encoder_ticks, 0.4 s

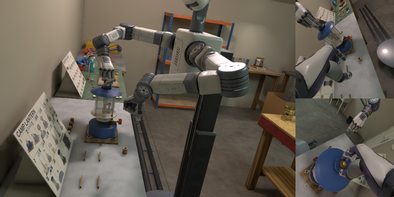R joints 92 28 -99 94 121 -58 -56, 475 3 1131, 0 -1 -100, -36 93 -1, 29, tips 15 25 124, 24 69 126, 6 69 126, -10 40 66, -21 39 59. L joints 34 91 -56 129 105 -44 -50, 344 277 1063, 0 0 -100, -27 96 0, 27, tips 15 -18 125, 15 -76 125, 6 -43 74, -10 -40 66, -21 -39 60. Torso joints 862. Base. Camera 506 1325 1538, -18 -93 -33, -98 14 15
3098,2369,920,3122,3427,1389,1413,29,15,25,124,24,69,126,6,69,126,-10,40,66,-21,39,59,2435,3079,1409,3514,3242,1545,1479,27,15,-18,125,15,-76,125,6,-43,74,-10,-40,66,-21,-39,60,862,0,0,2048

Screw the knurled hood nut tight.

3067,2201,965,2895,3494,1001,893,29,14,24,124,24,68,126,6,68,125,-10,40,66,-21,39,59,2437,3082,1412,3517,3245,1543,1481,27,15,-19,125,15,-76,125,6,-43,74,-10,-40,67,-21,-39,60,859,0,0,2048
